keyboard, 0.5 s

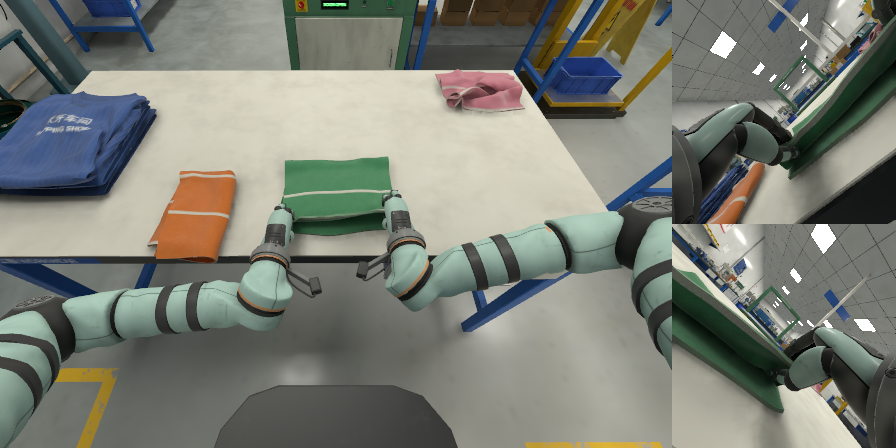R 108 476 357, 0 75 67, 0 -67 75, 3, tips 15 34 103, 17 49 105, 3 50 105. L -97 475 328, 0 74 67, 0 67 -74, 1, tips 13 -30 105, 18 -43 106, 4 -43 105. Base. Head 0 46. Camera 1307, 0 83 56, 100 0 0

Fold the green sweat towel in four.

R> r3 w4 z37 thumb 0 -12 1 index 0 9 1 middle 0 8 0 L> r3 w5 z40 thumb 0 14 0 index 0 -14 -1 middle -1 -13 0
